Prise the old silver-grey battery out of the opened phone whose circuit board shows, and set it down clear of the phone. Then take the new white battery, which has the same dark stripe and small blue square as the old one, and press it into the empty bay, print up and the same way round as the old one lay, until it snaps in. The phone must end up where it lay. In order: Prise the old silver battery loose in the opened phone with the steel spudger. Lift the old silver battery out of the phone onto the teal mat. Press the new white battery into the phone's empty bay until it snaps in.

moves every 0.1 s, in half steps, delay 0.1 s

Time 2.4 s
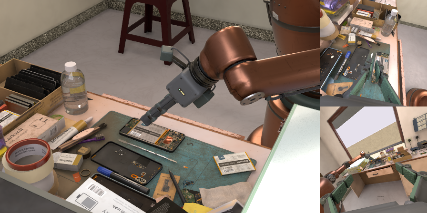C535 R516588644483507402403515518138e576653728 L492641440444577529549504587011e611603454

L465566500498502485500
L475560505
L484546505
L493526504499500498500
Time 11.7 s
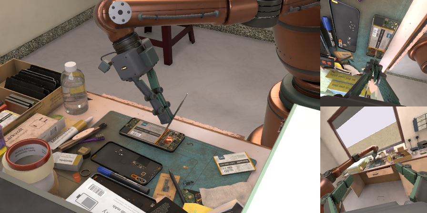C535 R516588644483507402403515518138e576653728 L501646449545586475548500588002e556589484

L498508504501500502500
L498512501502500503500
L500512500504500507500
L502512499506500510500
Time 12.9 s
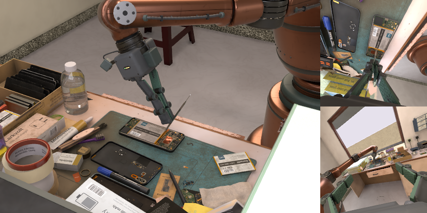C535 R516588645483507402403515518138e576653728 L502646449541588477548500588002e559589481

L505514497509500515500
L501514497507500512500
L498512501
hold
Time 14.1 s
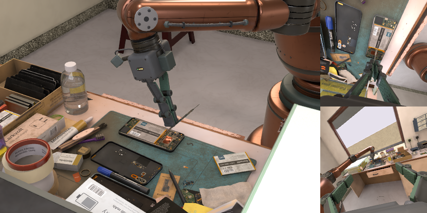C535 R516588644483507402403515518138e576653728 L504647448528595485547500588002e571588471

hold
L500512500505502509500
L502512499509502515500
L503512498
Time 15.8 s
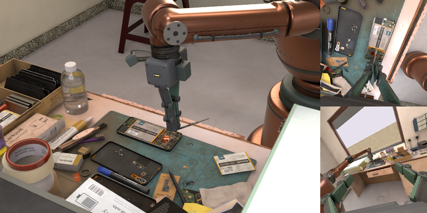C535 R516588644483507402403515518138e576653728 L506650447509599495548500588002e585587463

L500498500
hold
hold
hold
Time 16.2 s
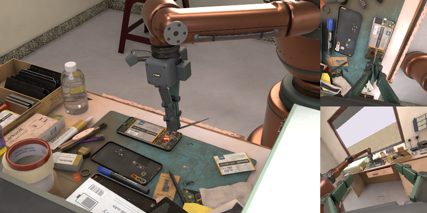C535 R516588644483507402403515518138e576653728 L506650447510599495548500588002e585587463

L503498498
L507494496501500502500
L511482491502500508500
L511474487508500516500
L492480484515502526500
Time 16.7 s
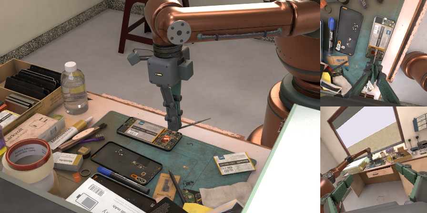C535 R516588644483507402403515518138e576653728 L507648446507600496548500588002e587586463

L470494485520502533500
L450510486523502538500
L441516487522500540500
L439516488522500540500
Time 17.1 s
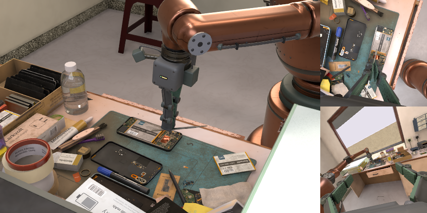C535 R516588644483507402403515518138e576653728 L501648443487599508549499587002e594586460

L437516489522500540500
L437522491521502539500
L439528492518502538500
L455536492516500535500
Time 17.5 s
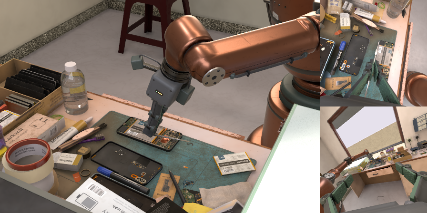C535 R516588644483507402403515518138e576653728 L492651442468593519550499587002e594590459

L471544494514500527500
L488542496509498518500
L495536499
L500520500
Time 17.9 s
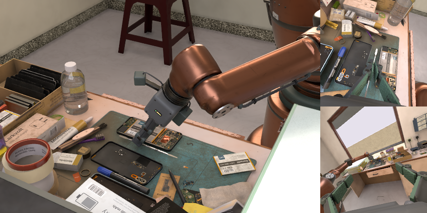C535 R516588644483507402403515518138e576653728 L487658441455586526550500587002e596596458

hold
hold
hold
hold
L500500500500500500510
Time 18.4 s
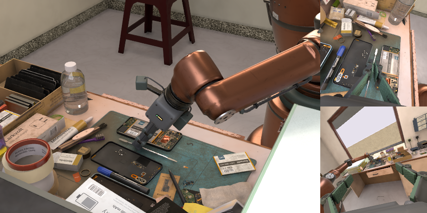C535 R516588644483507402403515518138e576653728 L487659441454585526549500587002e597597458

L500500500500500500505
hold
hold
L501492502500498500500
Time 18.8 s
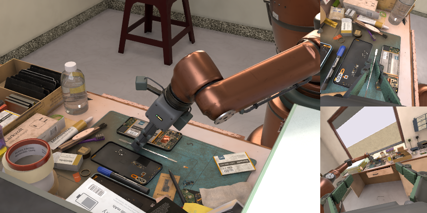C535 R516588644483507402403515518138e576653728 L487659440454585526549500587011e597597458

L501480502501492502500
L501468502499480503500
L503464501499464505500
L501466506499450505540
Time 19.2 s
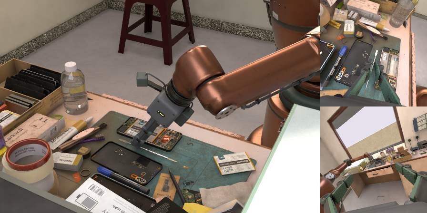C535 R516588644483507402403515518138e576653728 L487656441452585523543501590011e599595457

L503470512498440508540
L503476521498434508540
L505482527498434508540
L504486535498432508540
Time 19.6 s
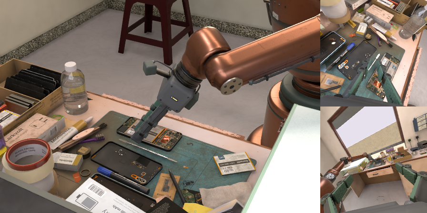C535 R516588644483507402403515517138e576653728 L487652443444583503510504599029e607583457

L503492536500432507540
L503498536501432509540
L503498533499432510536
L502500531498432508500
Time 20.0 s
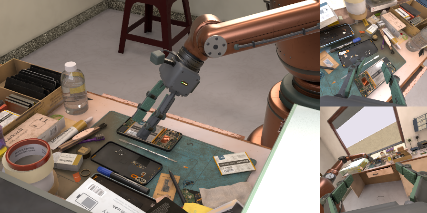C535 R516588644483507402403515518138e576653728 L488651449443580481472504596065e609577458

L501498532496430509500
L500504531498430508500
L500510528496430509500
L502514522498434508500
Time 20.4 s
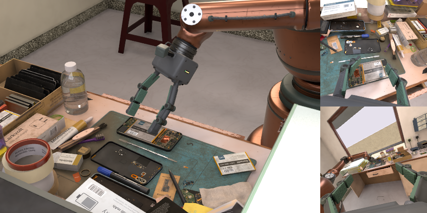C535 R516588644483507402403515518138e576653728 L488652455453577456434502575087e601584458

L501518518497440507500
L502520511499452505500e439544515
Re500500500 L501520506498464504500e453530514
L501516502498478501500
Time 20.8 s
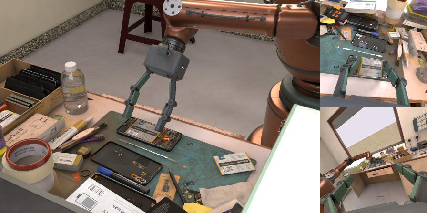C535 R516588644483507402403515518138e576653728 L488655457464575444416500554087e592591460

L501506502498488501500
hold
L501504502
hold
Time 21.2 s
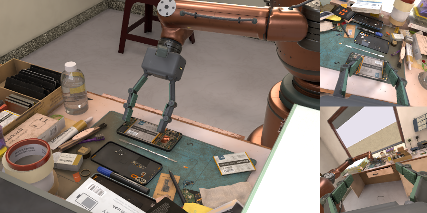C535 R516588644483507402403515518138e576652728 L488656457468574441412500547087e588594461

hold
L502502499
L500510500
L500514500
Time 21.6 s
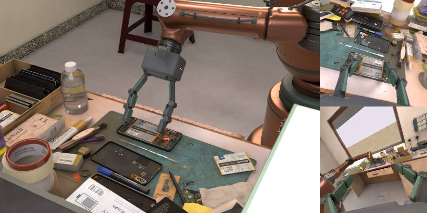C535 R516588644483507402403515518138e576653728 L488657457468574441412500548087e588594461

L501514502
L500510500500502500500
L500508500
L501506497
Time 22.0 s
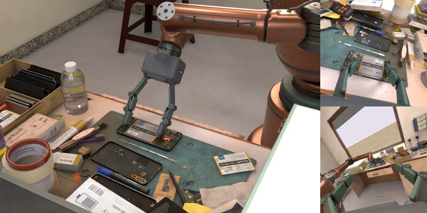C535 R516588644483507402403515518138e576653728 L488659457468574441412500548088e588595461

hold
L501506497502500499490
L501506497502500499490
L501506497500500500490
L499506498500500500496
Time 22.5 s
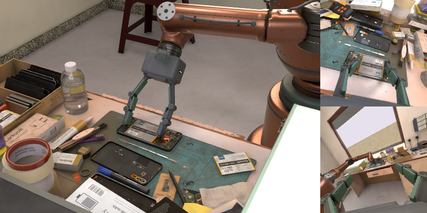C535 R516588644483507402403515518138e576653728 L488658457468574441412500548082e588594461

hold
L500506500
L500502500500500500497
L501500502
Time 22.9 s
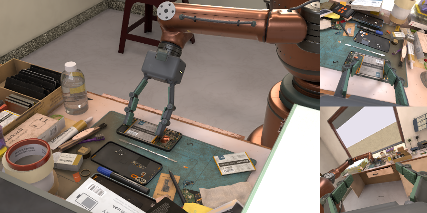C535 R516588644483507402403515518138e576653728 L488658457468574441412500548081e588595461

L501498502500500500490
L501496502502500499490
hold
L500494500500500500510
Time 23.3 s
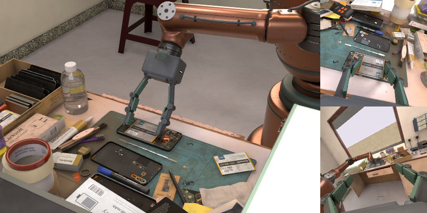C535 R516588644483507402403515518138e576653728 L488658457468574441412500548079e588594461

L502496499500500500508
L499492498
hold
L501494502
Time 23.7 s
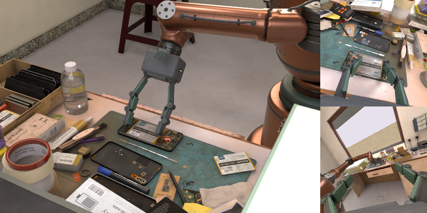C535 R516588644483507402403515518138e576653728 L488658457468574441412500548080e588594461

hold
L500500500500500500507
L500498500
L500496500
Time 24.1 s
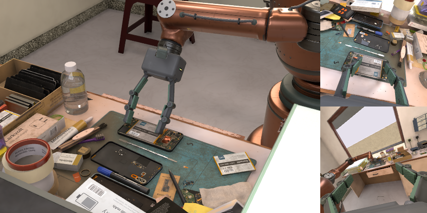C535 R516588644483507402403515518138e576653728 L488657457468574441412500548082e588594461

hold
hold
hold
hold
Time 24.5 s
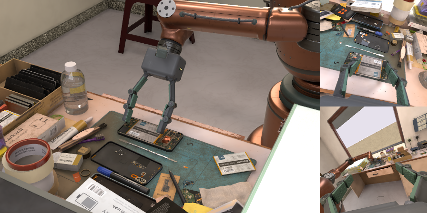C535 R516588644483507402403515518138e576653728 L488657457468574441412500548087e588594461

L503504498501500502504
L505508497
L505512497
L503514498
L502512499
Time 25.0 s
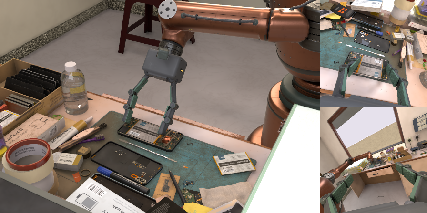C535 R516588644483507402403515518138e576653728 L489658457467574442412499548091e589594461

L499510498
hold
hold
L499506498
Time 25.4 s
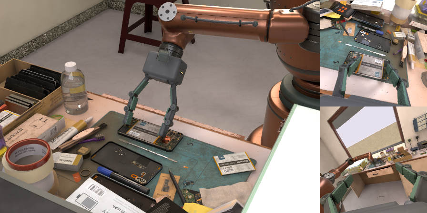C535 R516588644483507402403515518138e576653728 L489659457468574441412499548091e589594461

hold
L499506498500500500490
L499506498500500500490
L499506498500500500490
L499508498501500502490
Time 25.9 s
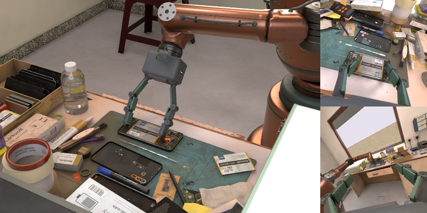C535 R516588644483507402403515518138e576653728 L489659457468574441412500548086e588594461

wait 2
L500508500
L500506500
L500504500
L501502502
L501498502
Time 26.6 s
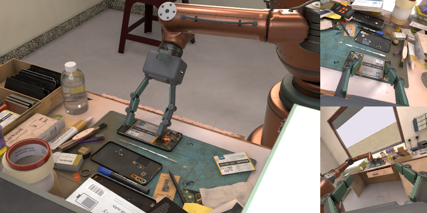C535 R516588644483507402403515518138e576653728 L489658457468574441412500547080e589594461

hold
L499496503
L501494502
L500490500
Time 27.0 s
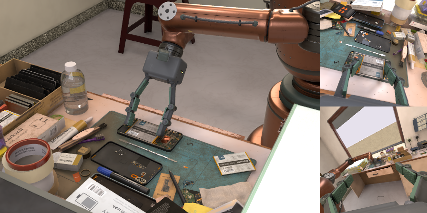C535 R516588644483507402403515518138e576653728 L489658457468574441412500548080e589594461

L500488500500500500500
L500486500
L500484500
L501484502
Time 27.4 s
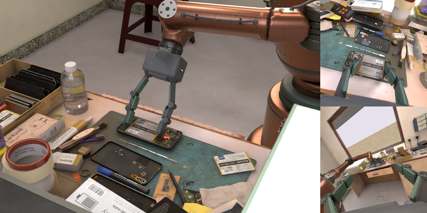C535 R516588644483507402403515518138e576653728 L489657457468574441412500548080e589594461

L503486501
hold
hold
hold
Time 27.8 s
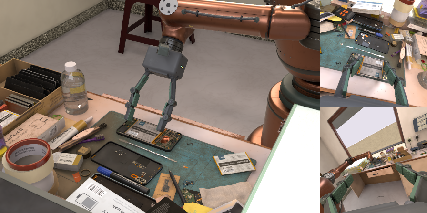C535 R516588644483507402403515518138e576653728 L489655457468574441412500548080e589593461

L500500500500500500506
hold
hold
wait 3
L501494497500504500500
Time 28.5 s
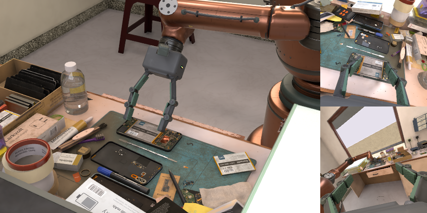C535 R516588644483507402403515518138e576653728 L489655457468574441412500548086e589593461

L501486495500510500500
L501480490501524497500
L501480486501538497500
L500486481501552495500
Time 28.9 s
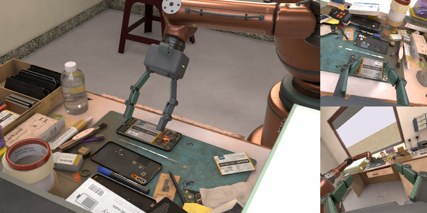C535 R516588644483507402403515518138e576653728 L489653455462575445418500557086e594589460

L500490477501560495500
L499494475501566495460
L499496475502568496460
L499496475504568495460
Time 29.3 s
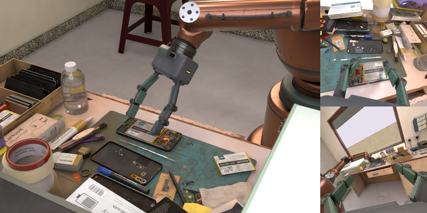C535 R516588644483507402403515517138e576653728 L488652452450576459439503579084e602583458

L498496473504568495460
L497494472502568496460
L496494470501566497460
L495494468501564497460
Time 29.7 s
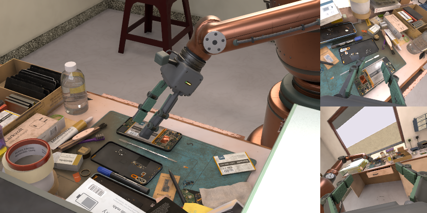C535 R516588644483507402403515518138e576653728 L488652448441579483475502597052e610576458

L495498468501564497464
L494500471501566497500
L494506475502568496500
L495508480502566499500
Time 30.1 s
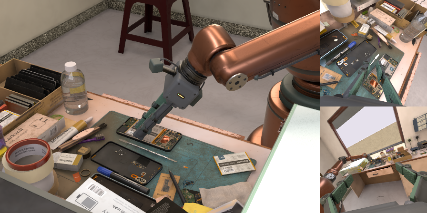C535 R516588644483507402403515518138e576653728 L488652443442581505511502599016e610578457

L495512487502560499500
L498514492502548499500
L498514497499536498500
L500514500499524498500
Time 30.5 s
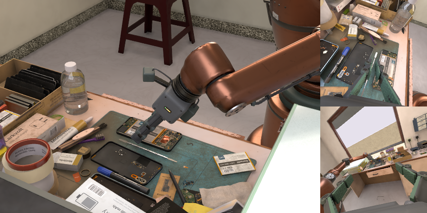C535 R516588644483507402403515518138e576653728 L487653440447581525543500590011e603590457

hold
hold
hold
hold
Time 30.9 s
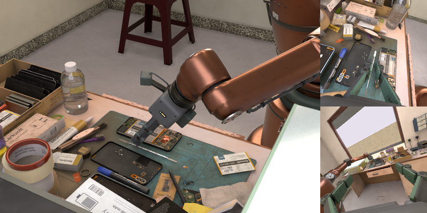C535 R516588644483507402403515518138e576653728 L487655440450582529550500587011e600594457

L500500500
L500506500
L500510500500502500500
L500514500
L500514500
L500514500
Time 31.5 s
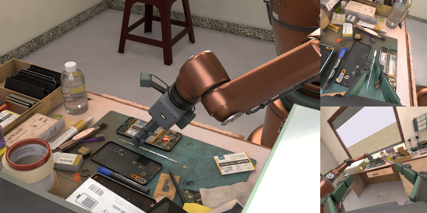C535 R516588644483507402403515518138e576653728 L487656440450582529550500586011e599595457

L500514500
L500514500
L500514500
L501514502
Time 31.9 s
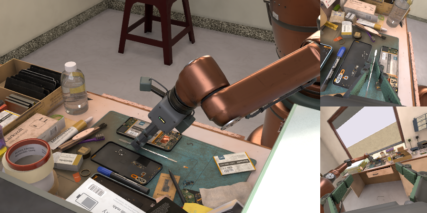C535 R516588644483507402403515518138e576653728 L487659440450582529550500586011e599597457

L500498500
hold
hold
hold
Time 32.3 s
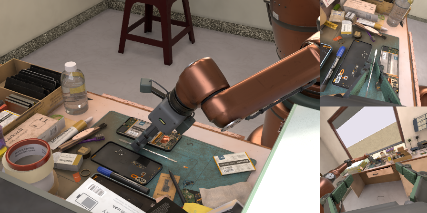C535 R516588644483507402403515518138e576653728 L487660440450582529550500586011e599597457

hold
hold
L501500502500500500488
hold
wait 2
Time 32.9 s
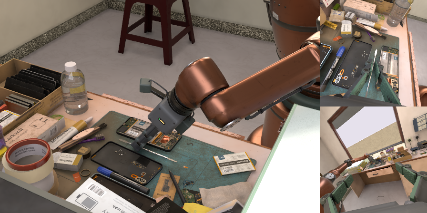C535 R516588644483507402403515518138e576653728 L487660440450582529550500586005e599597457

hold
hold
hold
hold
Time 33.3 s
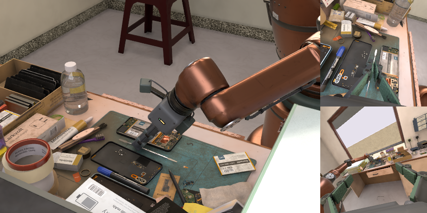C535 R516588644483507402403515518138e576653728 L487660440450582529550500586003e599597457

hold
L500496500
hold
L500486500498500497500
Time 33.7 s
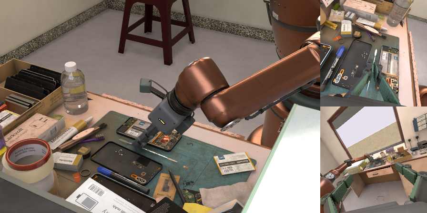C535 R516588644483507402403515518138e576653728 L487660440450582529550500586002e599597457

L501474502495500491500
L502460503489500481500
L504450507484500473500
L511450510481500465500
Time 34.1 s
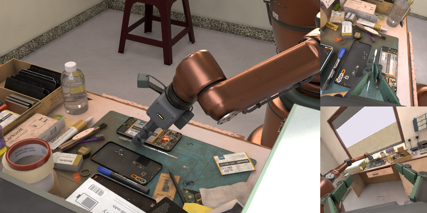C535 R516588644483507402403515518138e576653728 L487656441454584527550500586002e597595458

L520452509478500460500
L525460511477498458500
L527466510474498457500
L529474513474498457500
